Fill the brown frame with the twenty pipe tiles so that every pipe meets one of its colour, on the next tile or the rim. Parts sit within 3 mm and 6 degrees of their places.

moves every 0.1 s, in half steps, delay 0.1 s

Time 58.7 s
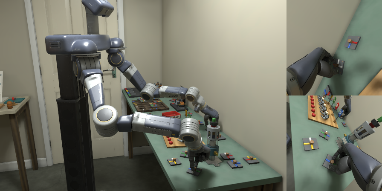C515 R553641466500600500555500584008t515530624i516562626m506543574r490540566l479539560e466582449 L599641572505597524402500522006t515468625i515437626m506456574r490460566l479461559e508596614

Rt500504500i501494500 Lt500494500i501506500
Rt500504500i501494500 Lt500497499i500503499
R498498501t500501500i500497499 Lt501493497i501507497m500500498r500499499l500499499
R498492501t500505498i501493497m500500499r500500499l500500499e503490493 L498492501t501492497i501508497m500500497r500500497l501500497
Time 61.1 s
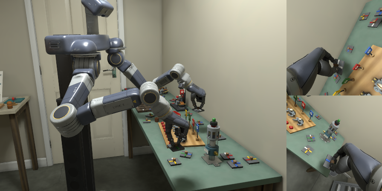C515 R530607453500600500596500526003t515533624i516557626m506545564r490541558l478541552e434577440 L574606561506597523402501522001t515464625i516440626m507456565r490459558l478459552e510595614

R459500480501538502500 L422502467
R471500486500526500500 L437502473
R484498494498514501500 L452502480
L464500487
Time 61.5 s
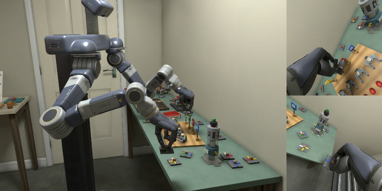C515 R522607449500600501600500500003t515533624i516557626m506545564r490541558l478541552e423580444 L558607554506597524402501522001t515464625i516440626m507456565r490459558l478459552e506599610

L479500495
hold
hold
hold
L498498501
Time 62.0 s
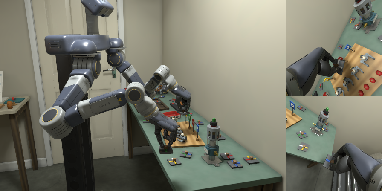C515 R521607449499600501600501500003t515533624i516557626m506545564r490541558l478541552e422580444 L555607553505597524402500522001t515464625i516440626m507456565r490459558l478459552e505600609

hold
B499505505
B498515514
B497526524
B495535534
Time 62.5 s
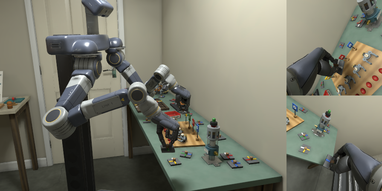C515 R525607454499600501600501502003t515533624i516557626m506545564r490541558l478541552e425580446 L555606559505597524402500519001t515464625i516440626m507456565r490459558l478459552e504599613

B493543542
B492551549
B491557554
B490561559
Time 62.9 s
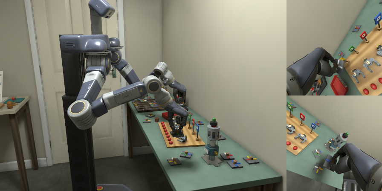C515 R539607491499600500599501516003t515533624i516557626m506545564r490541558l478541552e440580465 L555607599501597524400500506001t515464625i516440626m507456565r490459558l478459552e497600641

B489563562
R497498502 B488564563
B488564562
B489562560
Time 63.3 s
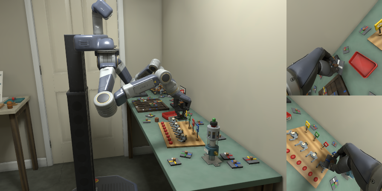C515 R550607542499600500594501535003t515533624i516557626m506545564r490541558l478541552e457580497 L545607651497597524401500486001t515464625i516440626m507456565r490459558l478459552e481600680

B490558557
B492553552
Lt502492497r500499499 B493546545
B494538537
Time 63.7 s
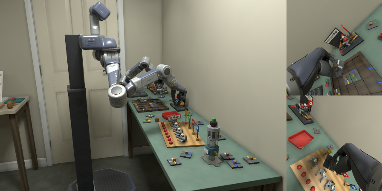C515 R551606588499600500586501550003t515533624i516557626m506545564r490541558l478541552e468580530 L527607695493597523405500470001t515464625i516440626m507456565r490459558l478459552e459599714

B496529528
B498520519
B499509509
hold
